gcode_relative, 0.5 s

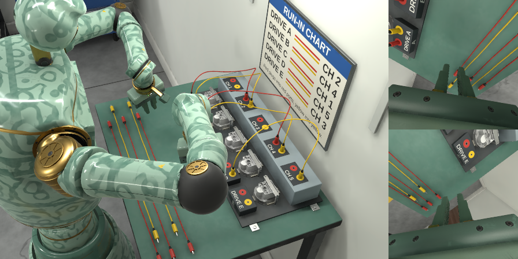R 402 -237 190, 13 -27 -95, 90 -36 23, 18. L 356 168 105, 14 23 -96, -94 -27 -20, 18. Base. Camera 124 -855 1052, 25 66 -71, 94 -35 0

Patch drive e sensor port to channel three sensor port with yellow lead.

T1 G91 G1 X-77.0 Y17.0 Z-88.9 A-15.4 B15.3 C11.5 S18.0
T2 G91 G1 X-35.5 Y96.9 Z-22.3 A17.8 B12.3 C-8.8 S18.0
